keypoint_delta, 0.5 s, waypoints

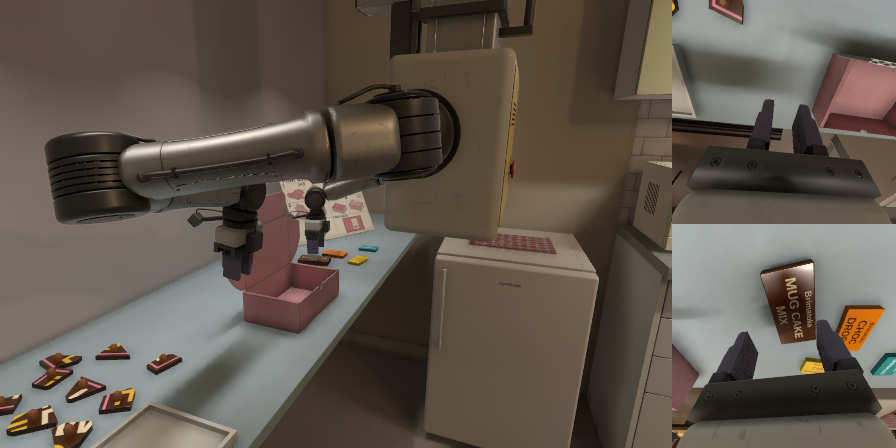R -69 421 1342, 1 100 -1, 20 0 98, 74. L -207 302 793, -12 99 6, 40 0 92, 26. Base. Camera 1347, 0 24 97, 100 0 0

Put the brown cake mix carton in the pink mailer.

R494504512500501502499499503 L500500500500500500500500500
